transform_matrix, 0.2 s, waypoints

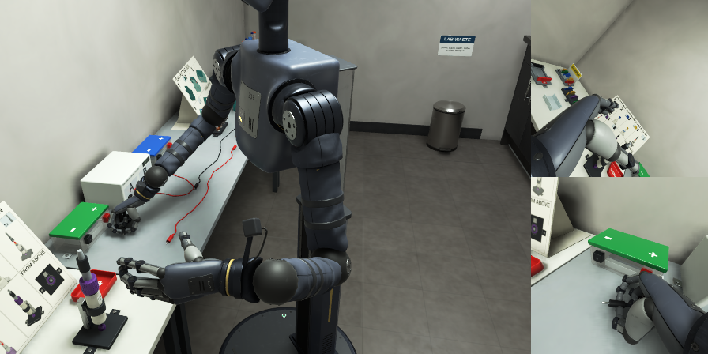R 461 -309 1, 22 41 -88, 88 -47 0, 0, tips 16 35 106, 23 55 107, 6 44 66, -10 41 59, -21 41 53. L 436 326 397, 30 -95 -6, -95 -30 -2, 96, tips 15 12 123, 21 -106 124, 4 -106 125, -13 -107 122, -28 -104 102. Base. Camera 501 952 885, -35 -79 -50, -91 41 -2
right matrix: 0.419 0.880 0.224 0.461 0.778 -0.475 0.411 -0.309 0.468 0.002 -0.884 0.001; gripper: 0.000; thumb: 0.016 0.035 0.106; index: 0.023 0.055 0.107; middle: 0.006 0.044 0.066; ring: -0.010 0.041 0.059; little: -0.021 0.041 0.053
left matrix: 0.003 -0.953 0.304 0.436 -0.060 -0.304 -0.951 0.326 0.998 -0.016 -0.058 0.397; gripper: 0.096; thumb: 0.015 0.012 0.123; index: 0.021 -0.106 0.124; middle: 0.004 -0.106 0.125; ring: -0.013 -0.107 0.122; little: -0.028 -0.104 0.102
base: 0.000 0.000 0.000

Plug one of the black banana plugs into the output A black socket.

right matrix: 0.468 0.840 0.275 0.450 0.751 -0.542 0.377 -0.311 0.466 0.030 -0.884 0.013; thumb: 0.020 0.052 0.096; index: 0.021 0.040 0.098; middle: 0.006 0.044 0.063; ring: -0.010 0.042 0.057; little: -0.021 0.042 0.051
left matrix: 0.002 -0.953 0.304 0.436 -0.060 -0.304 -0.951 0.326 0.998 -0.016 -0.058 0.397
